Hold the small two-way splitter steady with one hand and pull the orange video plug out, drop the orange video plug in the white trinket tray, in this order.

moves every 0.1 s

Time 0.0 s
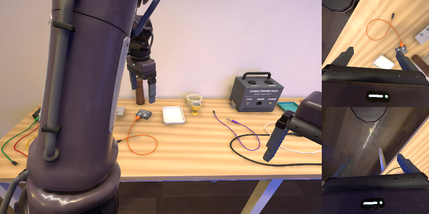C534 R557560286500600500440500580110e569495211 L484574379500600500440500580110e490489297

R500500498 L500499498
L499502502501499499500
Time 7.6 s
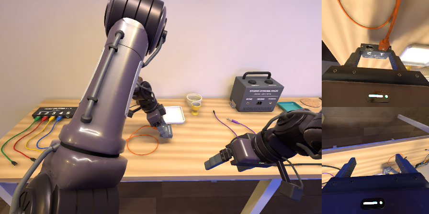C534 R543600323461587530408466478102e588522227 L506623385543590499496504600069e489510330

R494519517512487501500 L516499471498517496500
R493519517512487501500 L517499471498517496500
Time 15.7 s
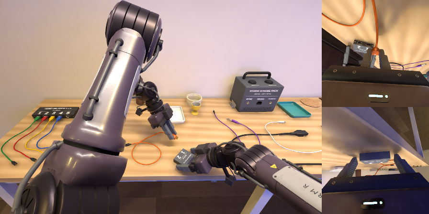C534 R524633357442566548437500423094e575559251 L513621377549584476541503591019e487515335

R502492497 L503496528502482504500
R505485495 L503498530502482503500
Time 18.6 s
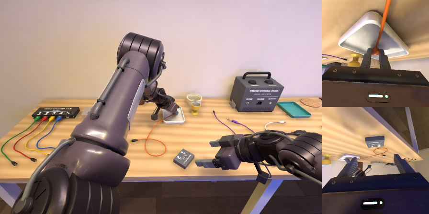C534 R537613346442566548437500423094e589543237 L519633432544577547427500568019e489529342

hold
hold
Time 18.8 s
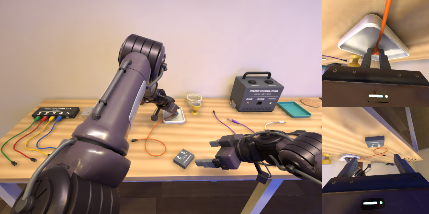C534 R537612346442566548437500423094e589543237 L519633432544577547427500568019e489530342

hold
hold
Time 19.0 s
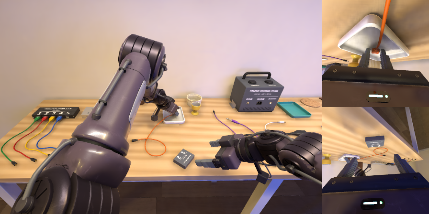C534 R537612346442566548437500423094e589543237 L519633432544577547427500568033e489530342

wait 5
L499498498
hold
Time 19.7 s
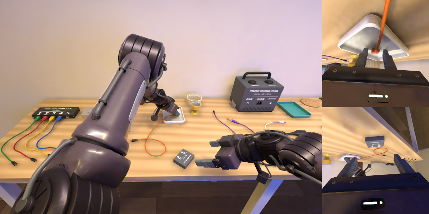C534 R537612346442566548437500423094e589543237 L519633432544577547427500568038e489530342

L500498498
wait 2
L500491498500502501500
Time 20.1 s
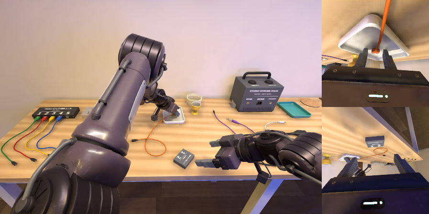C534 R537612346442566548437500423094e589543237 L519633432544577547427500568038e489529342

L500482497499505502503
L500475492499509504500
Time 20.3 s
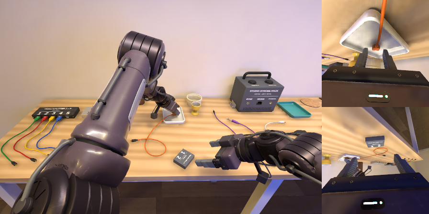C534 R537613346442566548437500423094e589543237 L519630432544578544430500571038e489527341

L500472485498513505508
L500480476497516506500
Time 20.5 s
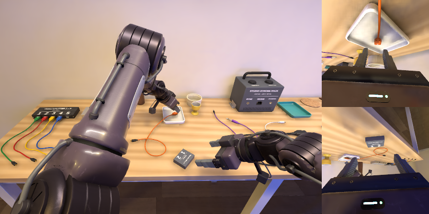C534 R537612346442566548437500423094e589543237 L519624429545580539437498577038e489524339

L500492470497518506514
L500499467498518505500
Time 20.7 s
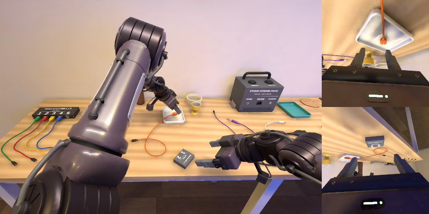C534 R537612346442566548437500423094e589543238 L519622423546583531448497585052e489521338

L500500466498518504505
L500500465497519503500
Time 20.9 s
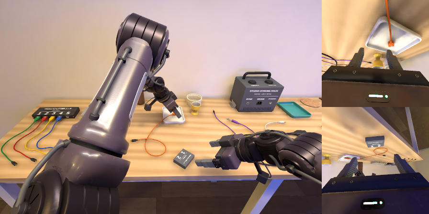C534 R537613346442566548437500423094e589543237 L519622416547585523460497592057e491519336

L500500465497519502506
L500500465498518502500
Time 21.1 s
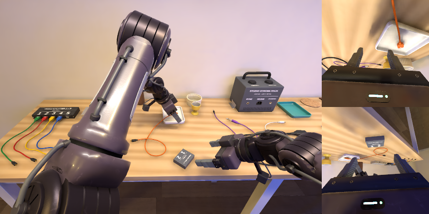C534 R537612346442566548437500423094e589543238 L519622408549586514475498597063e491519336

L500500465498519501506
L501500465498519500500
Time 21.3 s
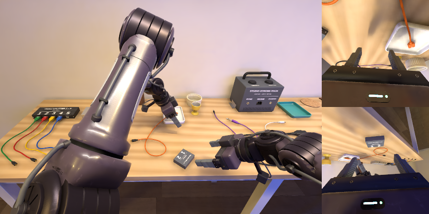C534 R537612346442566548437500423094e589543238 L519623401549587506489499599069e493518335

L500500465498518499506
L500500465497519499500
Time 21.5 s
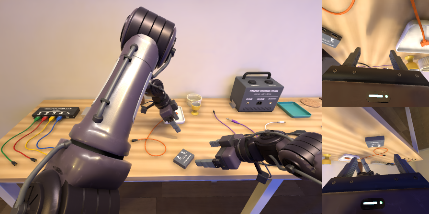C534 R537612346442566548437500423094e589543238 L520623393550586498503501600075e494517334

L500499466498519498505
L500499465498518497500
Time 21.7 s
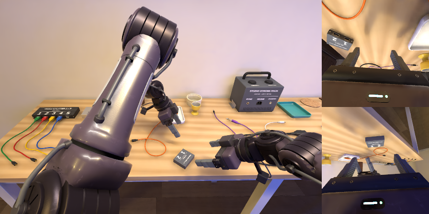C534 R537612346442566548437500423094e589543238 L520623386550586489518502598080e494517334

L500499465498518496506
L500499465498518495500
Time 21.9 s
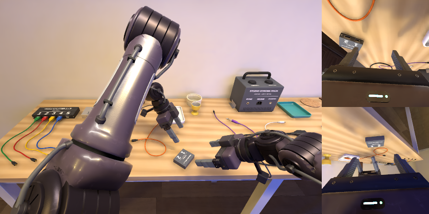C534 R537612346442566548437500423094e589543238 L520623378551584481531503595086e495517333

L500499465498518495506e498503503
L499499466498518494500e490499503
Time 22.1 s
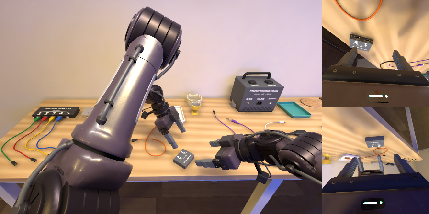C534 R537612346442566548437500423094e589543238 L520623371551582473544503590092e495517333

L500499468498516493500e489499504
L500499475498512495500e493501504
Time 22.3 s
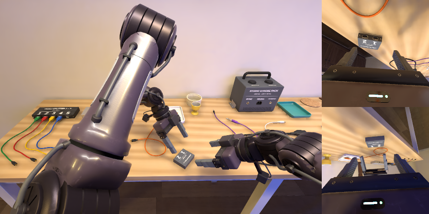C534 R537612346442566548437500423094e589543238 L520623364551579465555501583092e493516334

L500498483499508497500e495501503
L500498491500504498500
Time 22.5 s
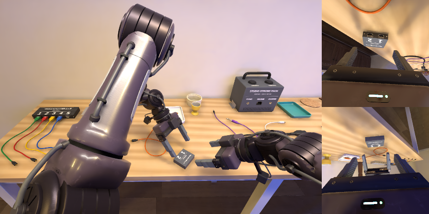C534 R537613346442566548437500423094e589543238 L520623360551577461561500579092e492516334

L500499496500501499503
hold
